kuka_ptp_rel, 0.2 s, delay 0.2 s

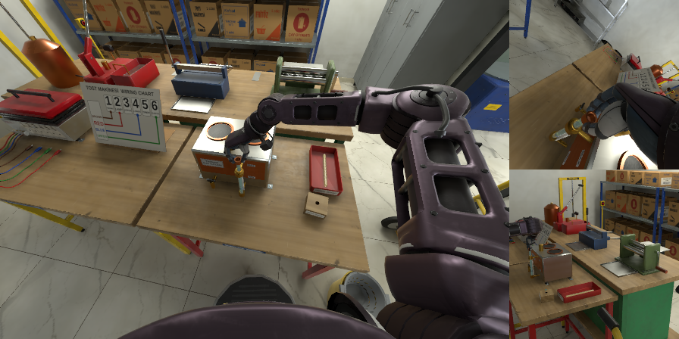R joints 99 27 -107 95 112 -41 -23, 483 44 247, -3 1 -100, 15 99 0, 15, tips 12 24 105, 20 52 106, 5 51 104, -8 36 47, -18 35 43. Torso joints 738. Base. Camera 126 -3 652, 61 -1 -79, -2 -100 0

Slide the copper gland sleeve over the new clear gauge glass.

PTP_REL {A1 -0.51, A2 -0.15, A3 -0.23, A4 0.04, A5 -0.56, A6 0.51, A7 0.18}
GRIP(0.5)
